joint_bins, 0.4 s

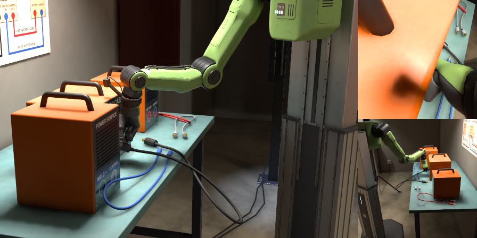R joints 25 11 73 -95 148, 566 -293 71, 57 13 -81, -69 -47 -55, 9, tips -5 35 119, 23 53 122, 7 67 126, -10 43 55. Torso joints 881. Base. Camera 1431 1018 588, -63 -73 -27, -76 65 1

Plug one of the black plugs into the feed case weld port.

129 129 125 129 128 0 128 128 128 128 128 128 128 128 128 128 128 128 128 128 128 128
